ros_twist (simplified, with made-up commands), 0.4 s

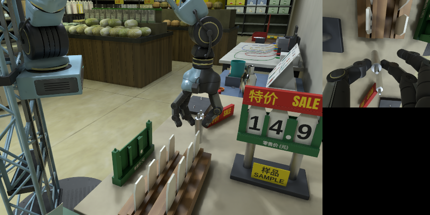R 536 -353 121, 0 -1 -100, -78 62 0, 19, tips 0 -23 175, 30 57 178, 0 19 180, -30 57 178. Camera 228 -975 466, 25 88 -40, 96 -28 0

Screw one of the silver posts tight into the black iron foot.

twist: {linear: {x: 0.064, y: 0.131, z: 0.177}, angular: {x: 0.00, y: 0.01, z: 0.45}}
gripper: {position: 0.004}
thumb: {thumb_x: 0.000, thumb_y: 0.000, thumb_z: 0.000}
index: {index_x: 0.000, index_y: 0.000, index_z: 0.000}
middle: {middle_x: 0.000, middle_y: 0.000, middle_z: 0.000}
ring: {ring_x: 0.000, ring_y: 0.000, ring_z: 0.000}
